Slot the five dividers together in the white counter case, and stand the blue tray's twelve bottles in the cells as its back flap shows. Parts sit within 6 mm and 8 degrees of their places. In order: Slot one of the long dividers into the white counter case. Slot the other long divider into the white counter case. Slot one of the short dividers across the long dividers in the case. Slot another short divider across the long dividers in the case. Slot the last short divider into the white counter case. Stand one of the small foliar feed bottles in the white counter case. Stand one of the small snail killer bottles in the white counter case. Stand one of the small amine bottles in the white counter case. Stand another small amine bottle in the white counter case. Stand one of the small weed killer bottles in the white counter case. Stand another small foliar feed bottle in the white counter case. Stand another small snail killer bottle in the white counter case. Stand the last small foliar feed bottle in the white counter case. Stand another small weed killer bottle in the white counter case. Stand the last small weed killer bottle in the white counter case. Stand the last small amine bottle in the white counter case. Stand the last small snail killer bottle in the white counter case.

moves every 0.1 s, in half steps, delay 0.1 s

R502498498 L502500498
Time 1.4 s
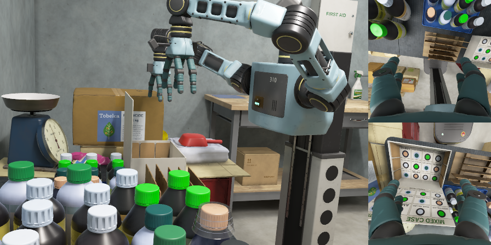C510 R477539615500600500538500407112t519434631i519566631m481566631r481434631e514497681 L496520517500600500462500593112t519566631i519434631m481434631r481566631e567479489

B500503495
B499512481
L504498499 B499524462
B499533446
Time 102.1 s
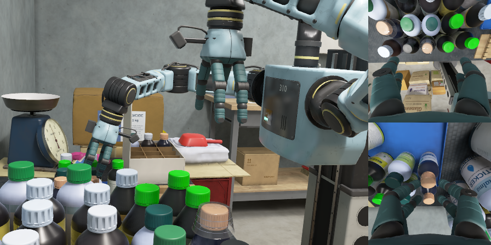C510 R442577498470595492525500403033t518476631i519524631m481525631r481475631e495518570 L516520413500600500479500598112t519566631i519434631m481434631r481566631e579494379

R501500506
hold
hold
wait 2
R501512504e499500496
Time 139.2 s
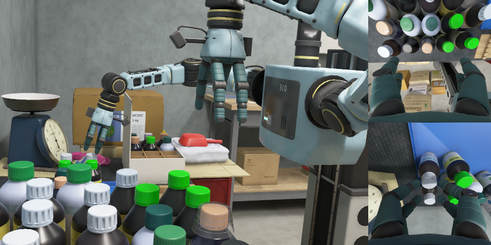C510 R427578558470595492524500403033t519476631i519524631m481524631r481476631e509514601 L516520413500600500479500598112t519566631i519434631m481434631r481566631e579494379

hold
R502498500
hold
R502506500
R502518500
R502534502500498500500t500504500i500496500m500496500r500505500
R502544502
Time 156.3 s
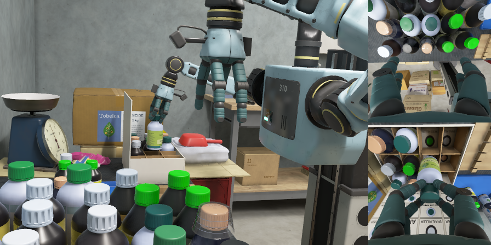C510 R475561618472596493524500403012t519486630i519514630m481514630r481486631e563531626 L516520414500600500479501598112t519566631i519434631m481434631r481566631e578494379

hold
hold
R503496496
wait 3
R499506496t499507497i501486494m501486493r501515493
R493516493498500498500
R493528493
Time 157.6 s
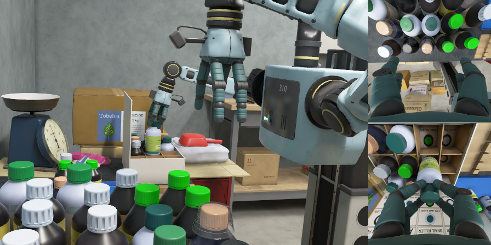C510 R473568617473596492524499403012t519486630i519514630m481514630r481486630e563530626 L516520414500600500479501598112t519566631i519434631m481434631r481566631e578494379

R502584498e511512498
R502574498
R504558499
R504538499
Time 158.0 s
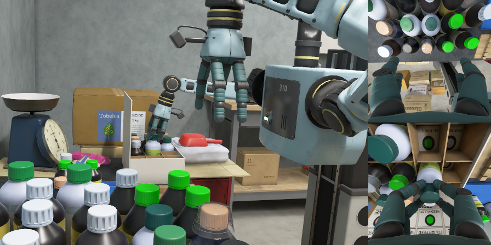C510 R473581617473596492524499403012t519486630i519514630m481514630r481486630e565532625 L516520414500600500479501598112t519566631i519434631m481434631r481566631e578494379

R504522499t500506498i501490496m501489496r501511496
R502510498t500502500i500496499m500496499r500504499
R502504498t500499500i500501500m500501500r500499500
Rt500497500i500503500m500503500r500497500
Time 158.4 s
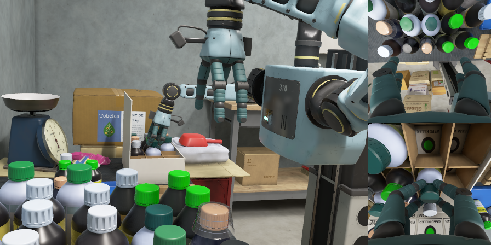C510 R474587617473596492524499403012t519486630i519514631m481515630r481486631e565532625 L516520414500600500479501598112t519566631i519434631m481434631r481566631e578494379

Rt500495500i500505500m500505500r500495500
Rt500491500i500509500m500508500r500491500
Ri500508500m500508500
Ri500505500m500504500r500495500
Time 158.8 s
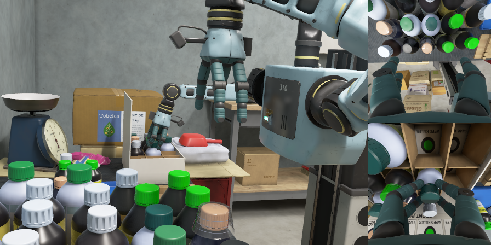C510 R474587617473596493524499403023t519480630i519519631m481520630r481481631e565532625 L516520414500600500479500598112t519566631i519434631m481434631r481566631e578494379

hold
R502486500
R502466500
R501448494
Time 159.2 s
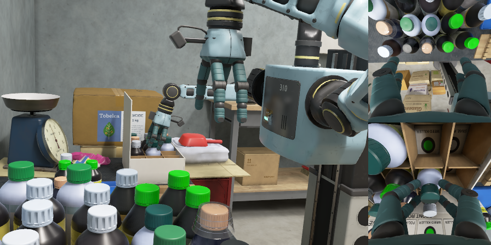C510 R474587617473596493524499403033t519476630i519524631m481524630r481476631e565532625 L516520414500600500479500598112t519566631i519434631m481434631r481566631e578494379

R501438484
R498442459
R496450424e480496501
R493462394
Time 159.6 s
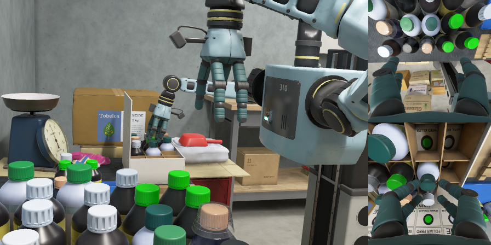C510 R473578615473596493524499403033t519476630i519524631m481524630r481476631e564531626 L516520414500600500479501598112t519566631i519434631m481434631r481566631e578494379

R488474371500498502500
R485484362
R482492357
R476498358498500502500
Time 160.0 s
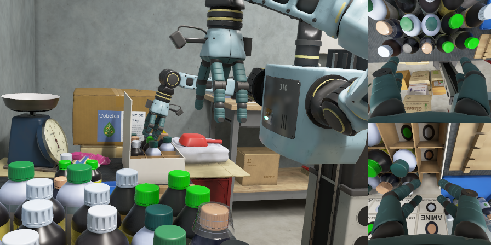C510 R471573596472596493525500403033t519476630i519524631m481524630r481476631e558528626 L516520414500600500479501598112t519566631i519434631m481434631r481566631e578493379

R468502359
R453506365498500502500
R437510373
R421512382497498504500
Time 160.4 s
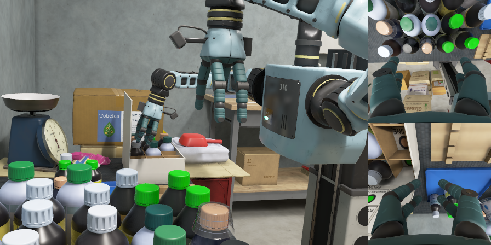C510 R466573574472596493524500403033t519476630i519524631m481524630r481476631e542520624 L516520414500600499479501598112t519566631i519434631m481434631r481566631e578493379

R408512390e374446425
R401510397
R396506402
R399506409
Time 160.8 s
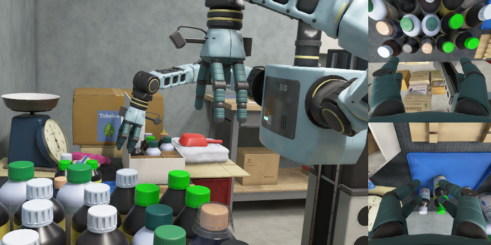C510 R452575555472596492525500403033t519476630i519524631m481524630r481476631e522512613 L516520413500600499479501598112t519566631i519434631m481434631r481566631e579494379

R408506419
R426506434497500504500
R447506453
R468504473
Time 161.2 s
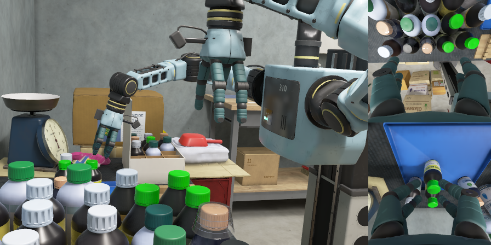C510 R436577541472596492525500403033t519476630i519524631m481524630r481476631e507509597 L516520413500600500479501598112t519566631i519434631m481434631r481566631e579494379

R484502487
hold
hold
hold
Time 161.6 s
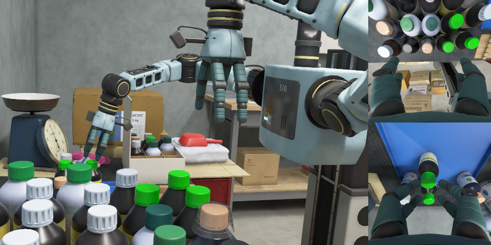C510 R432577538470595492525499403033t519476630i519524631m481524630r481476631e504510593 L516520413500600500479500598112t519566631i519434631m481434631r481566631e579494379

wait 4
R502500502
R501500504
hold
hold
hold
